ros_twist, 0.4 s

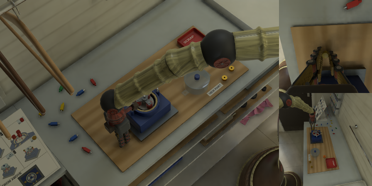R 602 520 43, -1 -1 -100, 99 -17 -1, 16. Camera -20 1000 1563, 39 -38 -84, -76 -64 -7

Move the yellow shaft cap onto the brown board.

twist: {linear: {x: 0.000, y: 0.001, z: -0.019}, angular: {x: 0.00, y: 0.00, z: 0.00}}
gripper: {position: 0.009}
